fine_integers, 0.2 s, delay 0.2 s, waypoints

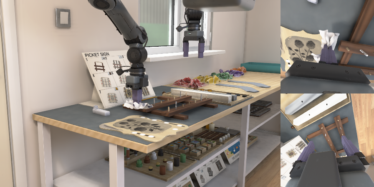R 254 -481 251, 0 0 -100, -91 42 0, 94. L 361 -87 62, 0 0 -100, -19 -98 0, 3. Base. Camera -278 1056 354, 47 -86 -19, -88 -48 0
25405,-48061,25134,16864,-26457,-11,9357,36134,-8736,6224,-31267,3000,23,256,0,0,0

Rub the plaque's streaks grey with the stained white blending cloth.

25428,-47956,25140,16866,-26466,-14,9357,35573,-9140,2407,-31248,3172,34,402,51,-10,6
